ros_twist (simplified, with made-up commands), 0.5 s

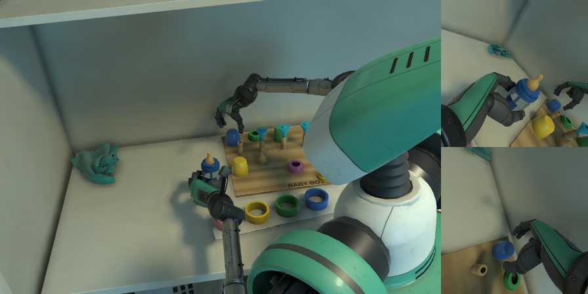R 709 -404 77, 1 -16 -99, 100 1 0, 64, tips 14 7 124, 24 86 125, 6 86 126, -10 40 66, -21 39 59. L 588 -163 71, 40 -85 -33, -91 -42 0, 46, tips 16 -16 124, 24 -76 125, 6 -76 126, -10 -43 56, -22 -42 51. Base. Camera -126 545 883, 56 -60 -57, -76 -65 -6

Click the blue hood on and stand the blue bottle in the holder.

right_twist: {linear: {x: -0.001, y: -0.001, z: -0.071}, angular: {x: 0.00, y: 0.00, z: 0.00}}
right_gripper: {position: 0.050}
right_thumb: {thumb_x: 0.002, thumb_y: 0.015, thumb_z: 0.000}
right_index: {index_x: 0.000, index_y: -0.017, index_z: -0.001}
right_middle: {middle_x: 0.000, middle_y: -0.016, middle_z: -0.002}
right_ring: {ring_x: 0.000, ring_y: 0.000, ring_z: 0.000}
right_little: {little_x: 0.000, little_y: 0.000, little_z: 0.000}
left_twist: {linear: {x: 0.000, y: 0.000, z: 0.000}, angular: {x: 0.00, y: 0.00, z: 0.00}}
left_gripper: {position: 0.031}
left_thumb: {thumb_x: -0.002, thumb_y: 0.001, thumb_z: 0.002}
left_index: {index_x: 0.000, index_y: 0.000, index_z: 0.000}
left_middle: {middle_x: 0.000, middle_y: 0.000, middle_z: 0.000}
left_ring: {ring_x: 0.000, ring_y: 0.000, ring_z: 0.000}
left_little: {little_x: 0.000, little_y: 0.000, little_z: 0.000}
cmd_vel: {linear: {x: 0.000, y: 0.000}, angular: {z: 0.000}}
